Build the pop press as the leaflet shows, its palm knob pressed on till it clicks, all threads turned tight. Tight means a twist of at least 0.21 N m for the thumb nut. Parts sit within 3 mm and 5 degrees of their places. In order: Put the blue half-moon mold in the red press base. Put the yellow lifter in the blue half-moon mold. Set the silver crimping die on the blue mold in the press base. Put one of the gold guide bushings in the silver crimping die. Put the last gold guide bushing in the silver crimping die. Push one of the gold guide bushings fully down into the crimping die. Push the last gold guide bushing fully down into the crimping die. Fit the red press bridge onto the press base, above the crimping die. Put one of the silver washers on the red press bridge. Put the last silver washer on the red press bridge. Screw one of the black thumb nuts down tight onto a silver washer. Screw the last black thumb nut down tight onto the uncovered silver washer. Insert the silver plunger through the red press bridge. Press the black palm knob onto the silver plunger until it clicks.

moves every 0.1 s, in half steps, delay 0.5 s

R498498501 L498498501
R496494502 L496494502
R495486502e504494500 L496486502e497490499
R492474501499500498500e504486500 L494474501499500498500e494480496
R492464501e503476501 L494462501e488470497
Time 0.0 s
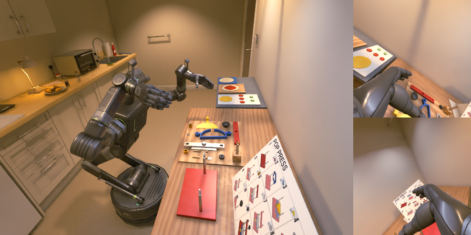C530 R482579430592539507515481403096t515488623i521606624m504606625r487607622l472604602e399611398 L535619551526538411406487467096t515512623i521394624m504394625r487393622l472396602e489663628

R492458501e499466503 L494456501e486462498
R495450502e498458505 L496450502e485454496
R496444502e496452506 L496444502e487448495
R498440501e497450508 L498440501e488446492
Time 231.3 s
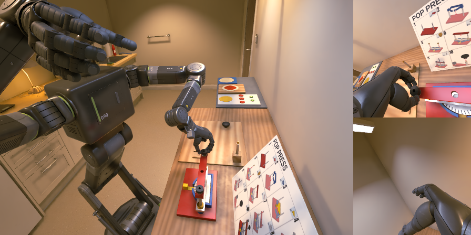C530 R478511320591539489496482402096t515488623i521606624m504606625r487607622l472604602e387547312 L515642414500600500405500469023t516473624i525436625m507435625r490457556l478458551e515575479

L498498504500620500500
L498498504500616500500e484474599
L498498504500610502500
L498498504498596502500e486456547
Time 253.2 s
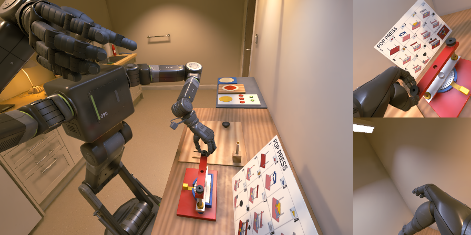C530 R478511320591539489496482402096t515488623i521606624m504606625r487607622l472604602e387546311 L515644414500600500415500553023t515472624i524434625m506435625r490460565l479461559e513580504

Lr500499497l500500498
L500498502500504500500
L500498502500512500500t504464483i498521492m500516493r500499498l500499498
L500496502500526500500i498522492r500499498e497488520
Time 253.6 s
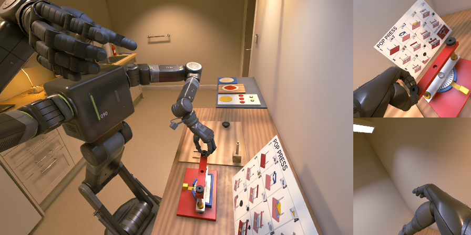C530 R478511320591539489496482402096t515488623i521606624m504606625r487607622l472604602e387546311 L515644414500600500415500553021t515471624i523434625m505436624r490460561l479460555e513581504

L498496500500544500500t504467485i497520493m500514494
L498496500498556500500t503467486m500513494r499499499l500499499
L496498500498562500500t502463483i496523492m500514494r499499499e493476534
L494498500500562500500t501460480i497526490m500515493
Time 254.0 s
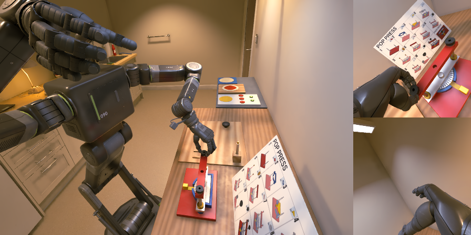C530 R478511320591539489496482402096t515488623i521606624m504606625r487607622l472604602e387546311 L515644414500600500416500555021t515471624i523434625m505436624r490459558l479460553e513581504

L494498500502562500500t499458478i497527489m500516492r500499499
L496498498500550500500t497459479m501516492
L496496498498528502500t495460479i499529488
hold
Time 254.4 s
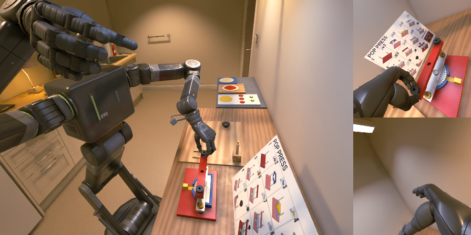C530 R478511320591539489496482402096t515488623i521606624m504606625r487607622l472604602e387546311 L516644415500600500436500577020t520471624i523433626m505438624r490458557l478459551e512578509

L494496500500502500500t491460479m502514493
hold
Lt489460479
L494496500500504500500
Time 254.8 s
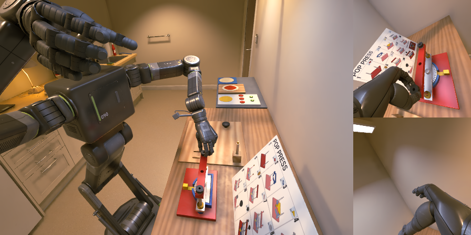C530 R478511320591539489496482402096t515488623i521606624m504606625r487607622l472604602e387547312 L516644415500600500467500595018t525469623i518433626m504439624r490457556l478459551e511573513

L494498500500524500500t488460478
L494498500500546500500
L494498500500562500500
L494496500500560500500i502530487
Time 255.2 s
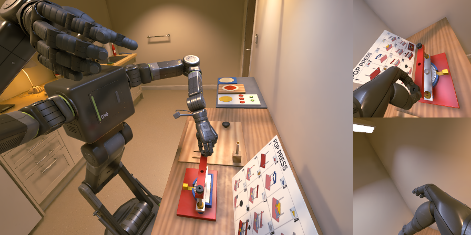C530 R478511320591539489496482402096t515488623i521606624m504606625r487607622l472604602e387547312 L516644415500600500469500595018t525469624i517433625m505439624r490457556l478459551e511573513

L492496500500542500500
Li499528488
Li492517494
hold
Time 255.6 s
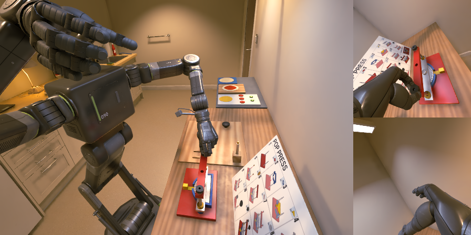C530 R478511320591539489496482402096t515488623i521606624m504606625r487607622l472604602e387547312 L516644414500600500487500599018t525469623i517433625m505439624r490457556l478459551e511572513

Lt488461479i495522492
Lt493479492i497512496m501509496
Lt500501500i499500500m500501500
Lt500501500i499499500m500499500
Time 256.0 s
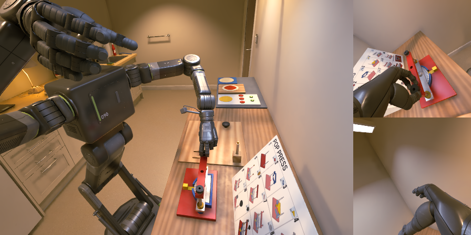C530 R478511320591539489496482402096t515488623i521606624m504606625r487607622l472604602e387547312 L516644414500600500509500600017t524468623i527435625m505438625r490457556l478459551e511572512

Lt499502500i499498500
Lt498501500i500498500m501498500
Lt499502500i500497500m500498500
Lt496509500i499493500m501492500r500501504l500500502
Lt493510501i498495500m501490500l500501503
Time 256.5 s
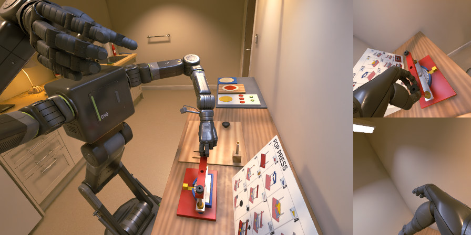C530 R478511320591539489496481402096t515488623i521606624m504606625r487607622l472604602e387547312 L516644414500600499510501600018t525469623i527434625m504437625r490457556l478459551e511572512

Lt493507501m502494500r500502507l501502506
Lt495502500
Li499500500r500499503l500500503
Lm500501500r500500502l500500502
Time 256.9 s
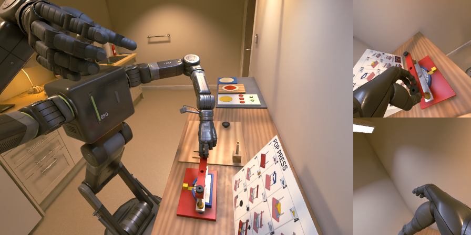C530 R477511320591539489496482402096t515488623i521606624m504606625r487607622l472604602e387547312 L515644414500600500511500599025t524472624i526431626m504434625r490457556l478459551e512572512

Lt499500500r500500502l500500502
Lr500501502
L498498502500496500500
L498498502500492500500
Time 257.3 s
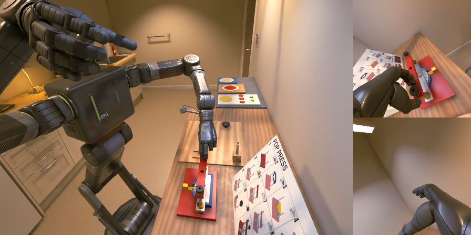C530 R478511320591539489496482402096t515488623i521606624m504606625r487607622l472604602e387547312 L515644414500600500511500599040t517481624i524426626m506425625r490459563l479461557e512572512

L498498502500476500500
Re500500498 L498498502500458500500e498502508
L498498502500442500500e493530516
L498498502500432500500e491558516
L500500502500418500500e492574504
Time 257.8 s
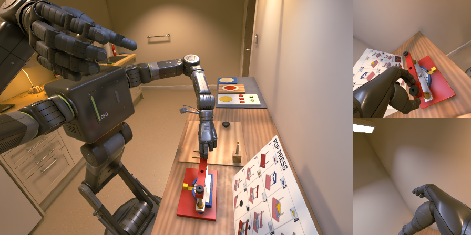C530 R478511320591539489496482402096t515488623i521606624m504606625r487607622l472604602e387547312 L515644414500600500509500600039t515480624i524426626m506426625r490460566l478461559e512572512

L500498500500404500500
L500496500500396498500
L500496498498406498500
L498496500498442498500
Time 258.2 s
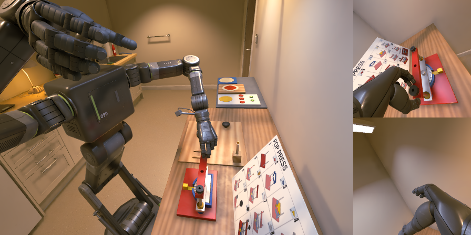C530 R478511320591539489496482402096t515488623i521606624m504606625r487607622l472604602e387547311 L515644414500600500480500598039t515480624i524426626m506426625r490460566l478460559e511573513

L498498500
hold
L498498502502500500500
hold
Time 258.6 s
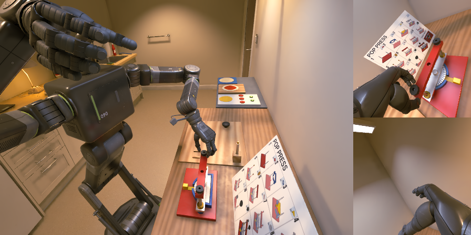C530 R478511320591539489496482402096t515488623i521606624m504606625r487607622l472604602e387547311 L515644415499600500426499567039t515480624i524426626m506426625r490460566l478460559e510585511

L498498502
Lt500499500i500502500m500501500
Lt500495500i500506500m500505500
Lm500505500
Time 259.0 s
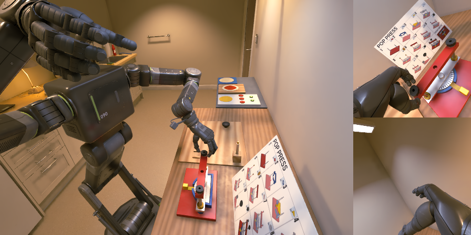C530 R478511320591539489496482402096t515488623i521606624m504606625r487607622l472604602e387547311 L515644414500600499415500553039t515480624i524426626m506426625r490460566l478460559e511588506

Lt500496500i500506500m500505500
Lt500496500i500506500m500505500
Li500501500m500505500
Lt500496500m500505500
Lt500498500i500505499m500502499
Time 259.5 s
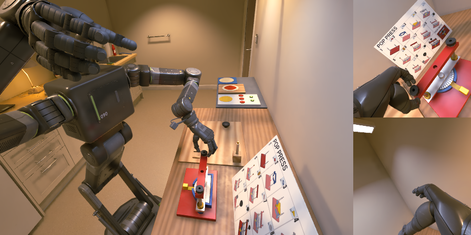C530 R478511320591539489496482402096t515488623i521606624m504606625r487607622l472604602e387547311 L515644414500600500415500553036t515479624i524429626m506428625r490460566l478460559e511588505

Lt501481494i498514496m500509496r500500499l501500499
Lt503469487i497520493m499516492r500500497l501500497
Lt504463484i497522492m499519491
Lt505463483i497523491m499519491r500500497
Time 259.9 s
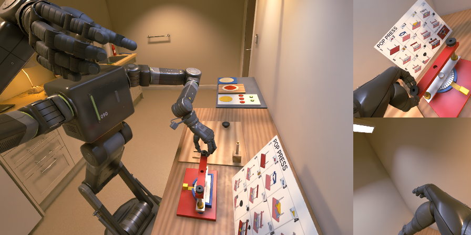C530 R478511320591539489496482402096t515488623i521606624m504606625r487607622l472604602e387547311 L516644414500600500415500553026t515474624i524433626m506434626r490460566l478460559e511588505

Lt506461481i496524491m499521490r500500497l500500498
Lt507459479i495524490l500500498
Lr500500497l500499498
Li495525490l501499498
Li494525489r500499497l500499498
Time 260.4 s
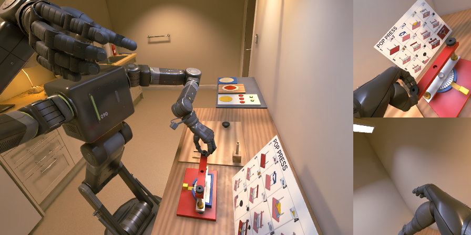C530 R478511320591539489496482402096t515488623i521606624m504606625r487607622l472604602e387547311 L515644414500600500415500553021t514471624i524435626m506435625r490460563l479460557e511588505

L500498500500506500500
L500498500500514500500
L500496502500530500500i495526489r500499498l500499498
L500498502500546500500
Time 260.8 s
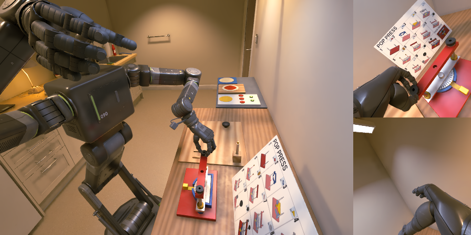C530 R478511320591539489496482402096t515488623i521606624m504606625r487607622l472604602e387547311 L515644414500600500415500553018t515470623i526435626m502439624r490460560l479460554e511588505

L500498502500556500500
L498498502500560500500t502460479m504515492r499498500
L496496500500562500500e497474524
L494496498498562500500t495461479i505530488
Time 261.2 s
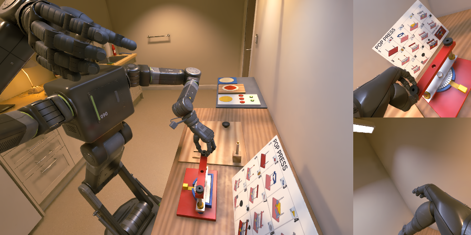C530 R477511320591539489496482402096t515488623i521606624m504606625r487607622l472604602e387547311 L515644414500600500419500558018t515470624i524435626m501439624r490459557l478459552e511588506

L492496496498544500500t491462480m502512493
L490494496498522500500t487463480i505531487
L488494496
Lt484463481i504532487
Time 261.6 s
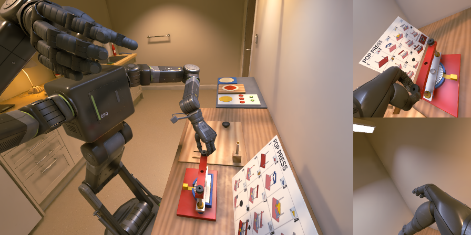C530 R478511320591539489496481402096t515488623i521606624m504606625r487607622l472604602e387547311 L516644415500600501446499584017t524469623i515433625m503442624r490457556l478458551e510585513

hold
Lt490473488i501525491m501507496
Lt497494498i498506498m500502499
Lt500501500i497500500m500499500
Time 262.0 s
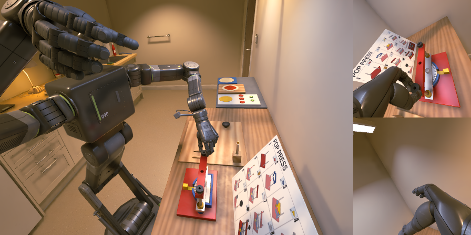C530 R478511320591539489496481402096t515488623i521606624m504606625r487607622l472604602e388547312 L517644415500600500468500595015t528467622i516432626m504444623r490457556l478458551e509582516

L488494494500504502500t499502500i498499500m500498500
Lt499502500i499499500m500498500
Lt499502500i499498500m500497500
Lt496507501i500494500m501490501r500501502l500501501
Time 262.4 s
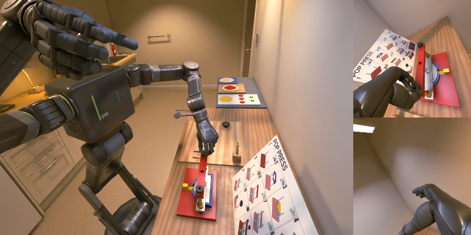C530 R478511320591539489496481402096t515488623i521606624m504606625r487607622l472604602e387547311 L517644415501600500467500595015t529467622i522431626m504444623r490457556l478458551e509582516

Lt491509502i502494500m501485501r501503504l501502505
Lt490507501i504497499m503485500r500501503l500501504
Lt491504501i504501499m503493500r500503504l501502504
Li503503499m502500500r500502504l501501504
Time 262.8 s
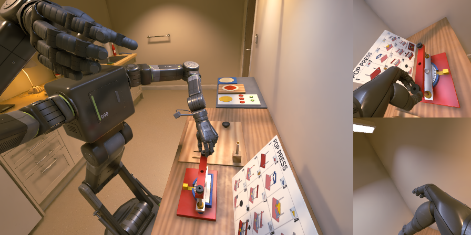C530 R478511320591539489496481402096t515488623i521606624m504606625r487607622l472604602e387547311 L516644415500600500469500595021t529471622i518429626m503441624r490457556l478458551e509581515

Lt497501500i502502500l501501504
Lr500500502
Lt499500500r500500502
L498496502l500500501
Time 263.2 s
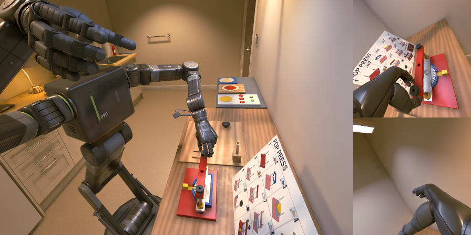C530 R477511320591539489496482402096t515488623i521606624m504606625r487607622l472604602e387547311 L515644414500600500470500595038t521478624i520424626m504426625r490459560l478460554e510581515

L498488502r500499501
L498476502r500499501
L498462502
L498456502
L498470502
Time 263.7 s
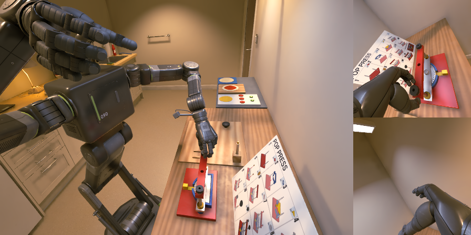C530 R478511320591539489496482402096t515488623i521606624m504606625r487607622l472604602e387547311 L516644414500600500469500595039t516480624i524426625m506426625r490461564l479461559e510581515

hold
hold
hold
hold
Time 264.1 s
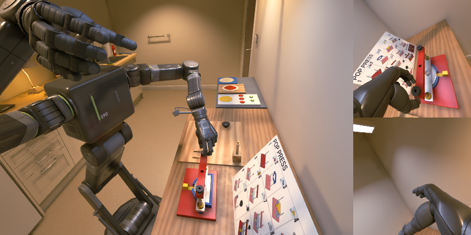C530 R478511320591539489496482402096t515488623i521606624m504606625r487607622l472604602e388547311 L515640414500600500469500595039t516480624i524426625m506426625r490460566l479461560e510580516

hold
Lt499505501i499494501m499507497
Lt499515502i496482502m499520485
Lt500525500i494474500m499529464
Lt500526498i494476497m500520462
Li495486496m501509472
Lm501500486
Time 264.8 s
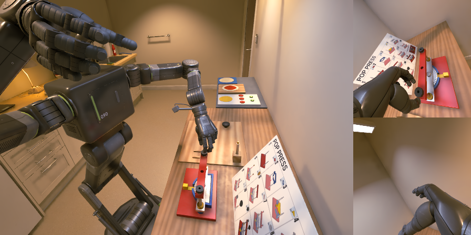C530 R478511320591539489496482402096t515488623i521606624m504606625r487607622l472604602e388547311 L515636414500600500469500595039t516480624i524426625m506426625r490460566l479461560e510578516

Lm501500492
hold
Li500497499
hold
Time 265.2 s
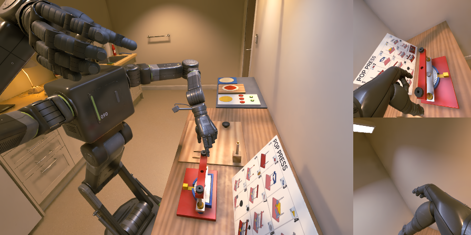C530 R478511320591539489496482402096t515488623i521606624m504606625r487607622l472604602e388547311 L515636414500600500469500595061t515504625i518400626m505455590r490460566l479461560e510578516

hold
L518494509498492502500t501493501i500503501
L537492519498480506500t500488501i499509501
L557494530496470510500t500485501i500512501e491490522
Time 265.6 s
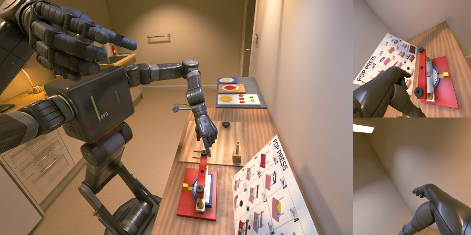C530 R478511320591539489496482402096t515488623i521606624m504606625r487607622l472604602e388547311 L515636414500600500469500595070t515512623i515397625m506456575r490460566l479461560e510578516

L567498537496466512500t500487500i500510500
L576500541494462512500t500488500
L577504539492462510500t500487500i500507499
L577506539492462510500t500487500i500511500
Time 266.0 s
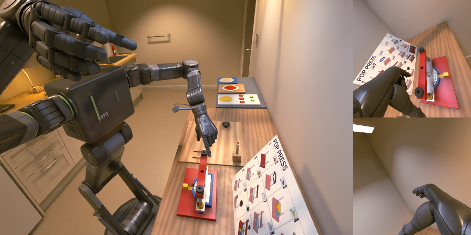C530 R478511320591539489496482402096t515488623i521606624m504606625r487607622l472604602e388547311 L516636415499600500468500595069t515510624i515396624m507456575r490460566l479461560e510578516

L575508539492462510500t500496500i500511500
L574508541492462510500t500498500i500511500
L574510541490460508500t500499500i500505500
L573514539490462508500t500498500i500504500
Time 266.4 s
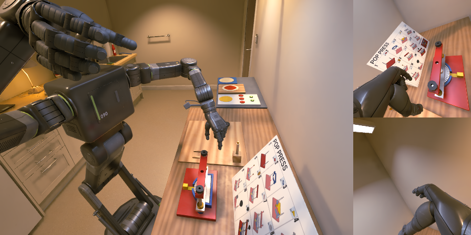C530 R478511320591539489496482402096t515488623i521606624m504606625r487607622l472604602e387547311 L529636421492600496448500585045t515493624i515410626m507456575r490460566l479461560e508577521

L569518537490464506500t500501500
L551526528492472504500t501490498i501512498m500500498r500500499l500500499
L533532519494480502500t500498500i500501500m499500500r500500501l501500500
L512522508496490502500
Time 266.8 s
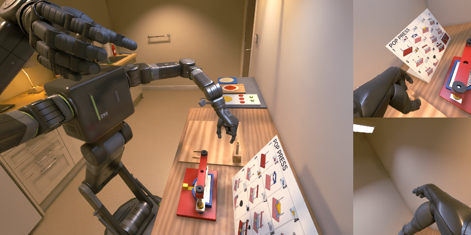C530 R478511320591539489496482402096t515488623i521606624m504606625r487607622l472604602e387547311 L544638428487598487428500569029t515483624i515423626m507456575r490460566l479461560e506579525

Lm500500501r500500501
L498498500
hold
hold
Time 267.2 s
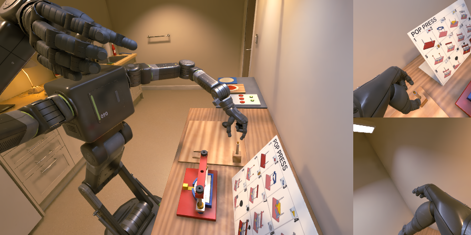C530 R478511320591539489496482402096t515488623i521606624m504606625r487607622l472604602e387547311 L558642435487597478413500550023t515480624i515429625m507456574r490460566l479461559e505581526

L498516500e502500496
L498534498e504506490
L498544498
L498544496500498498500
L498536498
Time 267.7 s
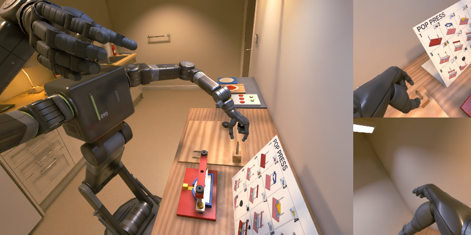C530 R478511320591539489496482402096t515488623i521606624m504606625r487607622l472604602e387547311 L560645436487596475411500546023t515480624i515427626m506456574r490460566l479461560e505582526

L498524500
L498510502
L498502500
hold
